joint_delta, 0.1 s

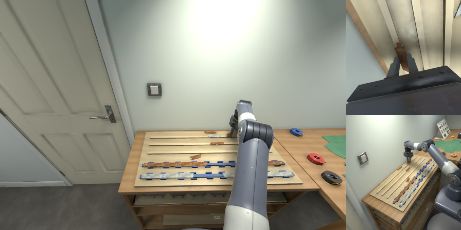R joints 16 69 28 0 83 67, 694 -187 54, 0 0 -100, -99 -11 0, 23. Torso joints 483. Base. Camera 29 162 674, 80 8 -59, 10 -99 0

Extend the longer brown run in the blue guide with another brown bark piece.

R489418651500432510494
